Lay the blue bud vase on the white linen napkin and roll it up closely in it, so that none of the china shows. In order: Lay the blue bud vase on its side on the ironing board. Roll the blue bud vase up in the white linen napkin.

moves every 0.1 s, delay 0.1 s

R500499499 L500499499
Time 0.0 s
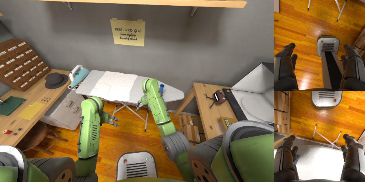C551 R521657339500600500400500491126t518426647i518574647m482574647r482426647e544614268 L449657307500600500600500509126t518574647i518426647m482426647r482574647e451617233

B501503496
B503511486
B506522473
B509532460
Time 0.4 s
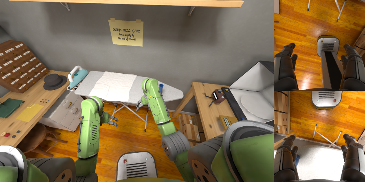C550 R520657339500600500400500491126t518426647i518574647m482574647r482426647e542614269 L448656307500600500600500509126t518574647i518426647m482426647r482574647e451617233

B513541449
B516548439
B518554432
L500501501 B519557427
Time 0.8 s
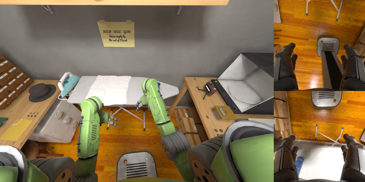C550 R520656339500600500400500491126t518426647i518574647m482574647r482426647e545614270 L448656307500600500600500509126t518574647i518426647m482426647r482574647e454617232

B519558425
B519557426
B518555430
B516550436
